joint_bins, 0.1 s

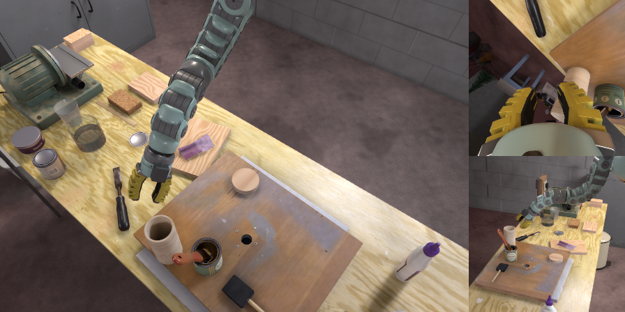R joints -50 3 11 20 9 -18 -31, 608 235 188, 54 30 -79, -84 22 -49, 33. Torso joints 922. Camera 571 688 872, -23 -55 -80, -92 40 -1

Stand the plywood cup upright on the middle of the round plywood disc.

134 130 123 128 125 127 141 92 128
